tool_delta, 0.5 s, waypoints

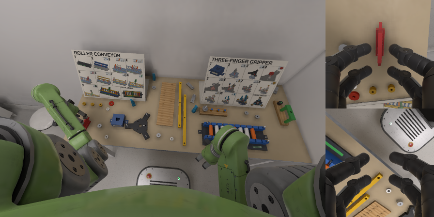R 195 650 106, 0 100 0, -77 0 -64, 26, tips 18 -21 146, 18 21 147, -18 21 146, -18 -21 146. L -463 716 315, 0 100 0, -96 0 27, 23, tips 18 20 147, 18 -20 147, -18 -19 147, -18 20 147. Base. Camera 811, 0 88 47, 100 0 0

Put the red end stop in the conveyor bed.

R500500500500500500499t500500500i500500500m500499500r500501500 L500500518500500500501t500500500i500500500m500500500r500500500 B500500500
